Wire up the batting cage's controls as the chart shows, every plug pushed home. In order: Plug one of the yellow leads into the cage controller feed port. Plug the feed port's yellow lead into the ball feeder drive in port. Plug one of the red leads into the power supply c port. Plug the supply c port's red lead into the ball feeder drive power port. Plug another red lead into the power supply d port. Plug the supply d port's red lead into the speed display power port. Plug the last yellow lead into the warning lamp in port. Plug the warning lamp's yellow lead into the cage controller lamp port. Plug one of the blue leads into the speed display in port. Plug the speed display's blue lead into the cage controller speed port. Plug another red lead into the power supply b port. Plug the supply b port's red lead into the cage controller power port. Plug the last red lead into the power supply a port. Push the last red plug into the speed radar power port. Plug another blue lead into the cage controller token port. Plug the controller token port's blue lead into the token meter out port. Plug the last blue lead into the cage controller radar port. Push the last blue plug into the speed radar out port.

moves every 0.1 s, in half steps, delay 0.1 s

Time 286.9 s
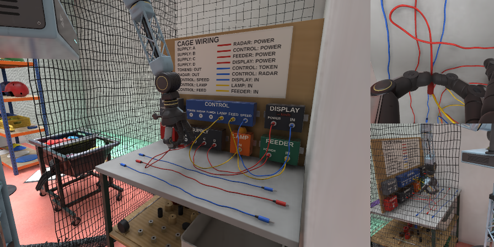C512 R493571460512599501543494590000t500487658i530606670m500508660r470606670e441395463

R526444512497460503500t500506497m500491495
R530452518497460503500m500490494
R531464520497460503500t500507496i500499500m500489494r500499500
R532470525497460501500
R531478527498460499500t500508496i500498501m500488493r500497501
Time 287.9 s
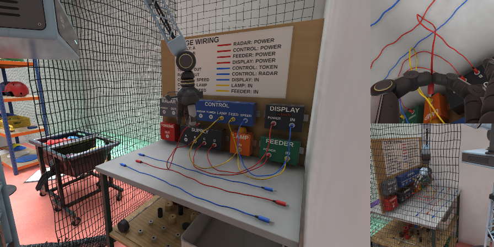C512 R508553472507600504469499595000t500487658i530603672m500508660r470603672e444385458

R526496525499460497500t500511493i500496502m500483489r500496502
R523498526499460497500
R521500526501460498500t500512493i500496502m500482488r500497501
R521500526501460496500i500497502m500481488r500497501e530500493
R519502525501462496500e528500492
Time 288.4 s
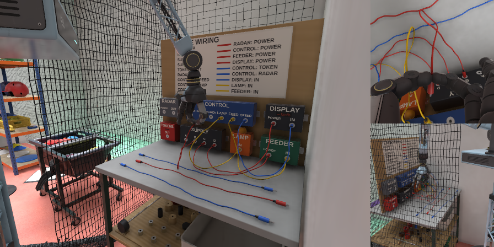C512 R514552478507600505440500580000t500488658i530599674m500508660r470599674e448386458

R519502525501462496500i500497501r500498501e527504494
R516504524501460498500e525504493
R519504525501462498500e527506494
R525504535501472498500e518518502
R531504548501484498500e509530511
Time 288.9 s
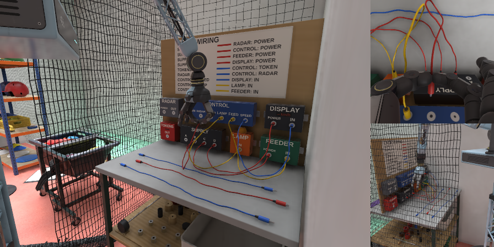C512 R518553485507599507416502554000t500488658i530595676m500508661r470596676e455387456

R534502553e501536517
R529500547t500509495i500499501m500485491r500498501e499534516
R517500526t500506496m500490494e500518508
Re501506503
R500500500
